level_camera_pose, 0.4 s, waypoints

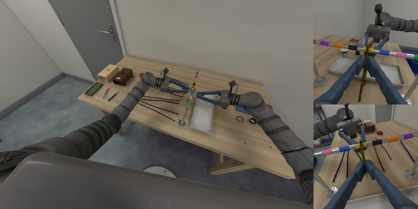R 260 474 443, -83 31 47, 48 -4 87, 0. L 187 457 471, 97 15 -20, -21 9 -97, 3. Camera 619, 0 79 61, 100 0 0
R565619361417531547548496587000 L547614368597515480479509403003

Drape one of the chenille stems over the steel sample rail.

R565619361417531547548496588000 L547614368597515480479509403020
